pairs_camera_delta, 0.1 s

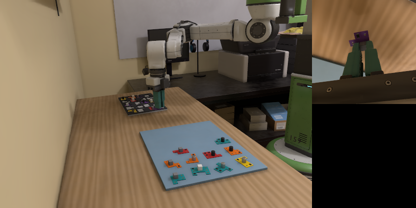R 15 3 1055, 6 95 31, 68 -27 68, 11. Base. Camera 404, -6 -95 -32

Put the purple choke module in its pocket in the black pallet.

position x=-27 y=-11 z=+42 rotation rx=+0.9 ry=+8.5 rz=+2.9 grip=-4 | base forward=+0 left=+0 turn_left=+0.0
